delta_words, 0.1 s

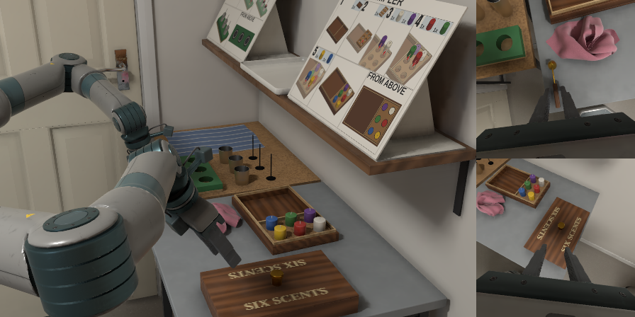R -33 593 930, 41 85 32, 61 0 -79, 46. L -217 721 1396, 25 97 7, 26 0 -97, 26. Base. Camera 751, 0 39 92, 100 1 0

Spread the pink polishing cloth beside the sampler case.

R left 5 down 9 away 60 tipnear 2 ccw 2 tipleft 2 L left 15 up 45 away 19 tipnear 1 cw 7 tipright 2 B500500500
